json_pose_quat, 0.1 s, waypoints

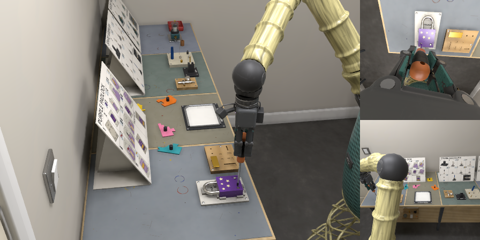R 574 132 201, -1 3 -100, -4 -100 -3, 30. Base. Camera 679 1081 930, 7 -83 -56, -100 -8 -1
{"arm": {"position": [0.574, 0.132, 0.201], "rotation": [0.013, -1.000, 0.020, 0.005], "gripper": 0.030}, "base": [0.000, 0.000, 0.000]}

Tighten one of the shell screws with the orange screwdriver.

{"arm": {"position": [0.574, 0.130, 0.203], "rotation": [0.013, -0.902, -0.432, 0.010], "gripper": 0.021}, "base": [0.000, 0.000, 0.001]}
